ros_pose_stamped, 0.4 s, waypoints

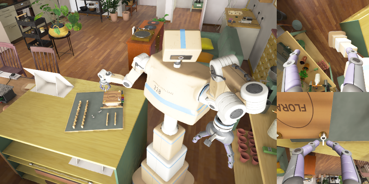R 63 -756 103, -17 -25 -95, 75 -66 4, 18, tips 0 -17 146, 0 17 147. L 339 423 615, 0 0 -100, 0 -100 0, 126, tips 0 75 146, 0 -74 147. Base. Camera 816 540 1241, -53 -57 -63, -73 68 -1
right_pose: {position: {x: 0.0628, y: -0.7556, z: 0.1029}, orientation: {x: 0.902, y: 0.403, z: -0.131, w: 0.083}}
right_gripper: {position: 0.0178}
right_thumb: {thumb_x: 0.0000, thumb_y: -0.0175, thumb_z: 0.1462}
right_index: {index_x: 0.0000, index_y: 0.0169, index_z: 0.1468}
left_pose: {position: {x: 0.3387, y: 0.4231, z: 0.6153}, orientation: {x: -1.000, y: 0.000, z: 0.001, w: 0.000}}
left_gripper: {position: 0.1261}
left_thumb: {thumb_x: 0.0000, thumb_y: 0.0745, thumb_z: 0.1460}
left_index: {index_x: 0.0000, index_y: -0.0741, index_z: 0.1465}
base: {forward: 0.0000, left: 0.0000, turn_left: 0.000}

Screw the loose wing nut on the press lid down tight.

right_pose: {position: {x: 0.0659, y: -0.7534, z: 0.1205}, orientation: {x: 0.831, y: 0.549, z: -0.074, w: 0.061}}
right_gripper: {position: 0.0181}
right_thumb: {thumb_x: 0.0000, thumb_y: -0.0176, thumb_z: 0.1461}
right_index: {index_x: 0.0000, index_y: 0.0167, index_z: 0.1468}
left_pose: {position: {x: 0.3387, y: 0.4232, z: 0.6152}, orientation: {x: -1.000, y: 0.000, z: 0.001, w: 0.000}}
base: {forward: 0.0003, left: 0.0001, turn_left: 0.000}
